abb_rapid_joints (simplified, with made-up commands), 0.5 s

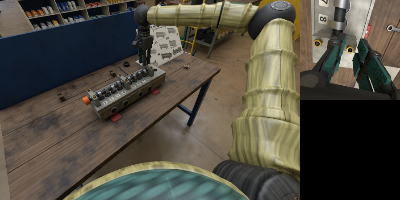R joints 119 47 65 96 -71 -84 120, 779 -266 177, 1 1 -100, 97 26 1, 24. Torso joints 583. Base. Camera 124 -31 571, 63 -26 -73, -38 -92 0
MoveAbsJ [118.9,46.8,64.8,96.5,-71.2,-84.2,119.6], v10, fine, tool0;
g_MoveTo 24.0;
Set_torso [582.8];
Set_base [0.0,0.0,0.0];

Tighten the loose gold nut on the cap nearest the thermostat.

MoveAbsJ [115.6,47.6,69.4,96.4,-73.5,-86.8,62.1], v40, fine, tool0;
Set_base [-0.1,0.1,0.0];
